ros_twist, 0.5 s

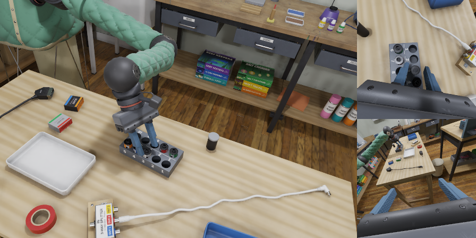R 781 -40 217, 12 87 -47, 99 -16 -5, 110. L 728 846 66, 28 41 -87, 83 -56 0, 39. Camera 1187 972 634, -72 -8 -69, -20 97 10

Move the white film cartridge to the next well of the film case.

right_twist: {linear: {x: 0.000, y: 0.002, z: 0.000}, angular: {x: 0.00, y: 0.00, z: 0.00}}
right_gripper: {position: 0.110}
left_twist: {linear: {x: -0.001, y: 0.000, z: -0.022}, angular: {x: 0.00, y: 0.00, z: 0.00}}
left_gripper: {position: 0.039}
